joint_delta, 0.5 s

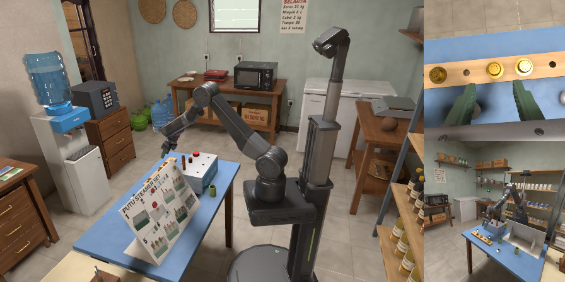R joints 35 57 67 10 28 163, 610 -438 155, 42 -20 -88, -42 -91 0, 46. Torso joints 515. Base. Camera 368 1012 998, -3 -88 -47, -100 6 -4

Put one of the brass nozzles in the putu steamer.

R490587452481454535500
